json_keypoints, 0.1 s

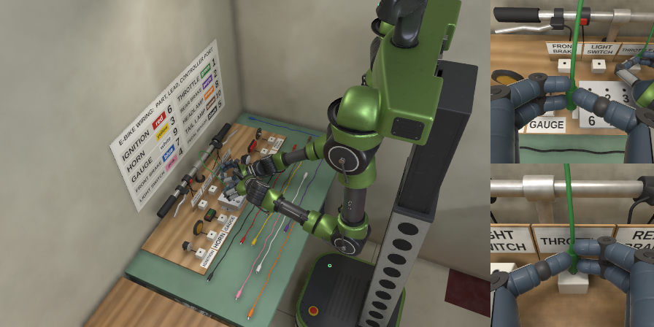R 689 -55 49, 97 -2 -24, 1 -100 10, 2, tips 0 -9 127, 12 10 130, -12 11 132. L 558 106 154, 81 -1 -59, -6 -100 -6, 2, tips 0 9 127, 12 -10 130, -12 -11 132. Base. Camera -38 996 1390, 34 -61 -72, -90 -43 -7
{"right": {"points": [572.3, -53.3, 77.7, 688.8, -44.2, 48.0, 688.9, -66.5, 50.1], "thumb": [0.0, -8.9, 126.7], "index": [11.5, 9.9, 130.2], "middle": [-11.5, 11.3, 131.7]}, "left": {"points": [461.1, 107.1, 224.1, 557.6, 94.7, 153.0, 558.9, 116.9, 154.4], "thumb": [0.0, 8.9, 127.1], "index": [11.5, -9.8, 130.4], "middle": [-11.5, -11.3, 131.8]}, "base": [0.0, 0.0, 0.000]}

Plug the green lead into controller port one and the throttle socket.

{"right": {"points": [565.8, -54.3, 67.2, 682.0, -46.5, 36.7, 682.1, -66.4, 38.6], "thumb": [0.0, 4.1, 118.2], "index": [11.5, -2.1, 123.3], "middle": [-11.5, -3.2, 122.7]}, "left": {"points": [461.8, 107.0, 224.0, 558.3, 95.8, 152.9, 559.5, 115.7, 154.1], "thumb": [0.0, -0.3, 121.1], "index": [11.5, -0.8, 125.3], "middle": [-11.5, -0.3, 124.8]}}
